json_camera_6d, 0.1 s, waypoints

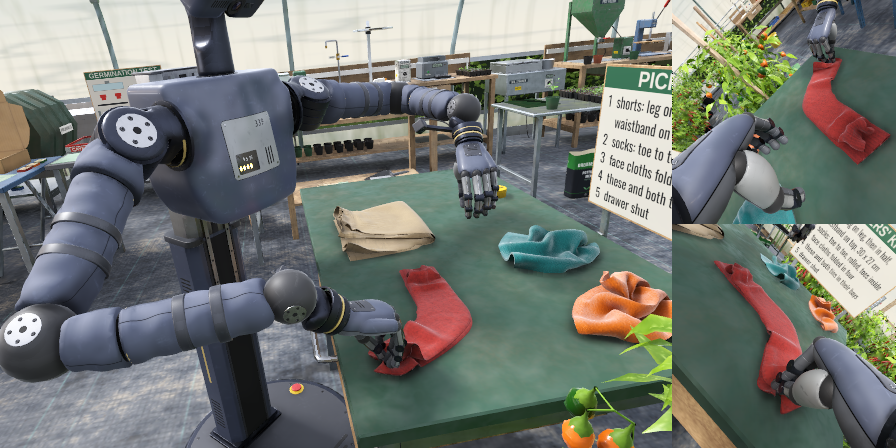R 74 213 729, 28 85 45, 85 -44 30, 0, tips 14 48 124, 22 49 125, 5 52 128, -13 47 121, -28 49 110. L 282 -37 950, 9 95 30, 6 -30 95, 61, tips 15 -9 124, 21 -85 125, 4 -85 125, -13 -85 122, -27 -87 109. Base. Camera 1317, -9 -92 -38
{"right": {"position": [0.074, 0.213, 0.729], "rotation": [-0.450, -0.303, 0.840, 0.849, -0.436, 0.298], "gripper": 0.000, "thumb": [0.014, 0.048, 0.124], "index": [0.022, 0.049, 0.125], "middle": [0.005, 0.052, 0.128], "ring": [-0.013, 0.047, 0.121], "little": [-0.028, 0.049, 0.110]}, "left": {"position": [0.282, -0.037, 0.950], "rotation": [-0.995, 0.064, 0.082, 0.059, -0.305, 0.951], "gripper": 0.061, "thumb": [0.015, -0.009, 0.124], "index": [0.021, -0.085, 0.125], "middle": [0.004, -0.085, 0.125], "ring": [-0.013, -0.085, 0.122], "little": [-0.027, -0.087, 0.109]}, "base": [0.000, 0.000, 0.000]}

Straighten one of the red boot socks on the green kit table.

{"right": {"position": [0.073, 0.216, 0.731], "rotation": [-0.450, -0.306, 0.839, 0.851, -0.432, 0.299], "gripper": 0.000, "thumb": [0.020, 0.085, 0.102], "index": [0.018, 0.026, 0.114], "middle": [0.005, 0.036, 0.119], "ring": [-0.013, 0.048, 0.122], "little": [-0.028, 0.049, 0.110]}, "left": {"position": [0.282, -0.036, 0.951], "rotation": [-0.995, 0.068, 0.077, 0.053, -0.306, 0.950], "gripper": 0.061, "thumb": [0.015, -0.009, 0.124], "index": [0.021, -0.085, 0.125], "middle": [0.004, -0.085, 0.125], "ring": [-0.013, -0.085, 0.122], "little": [-0.028, -0.086, 0.109]}, "base": [0.000, 0.000, 0.000]}
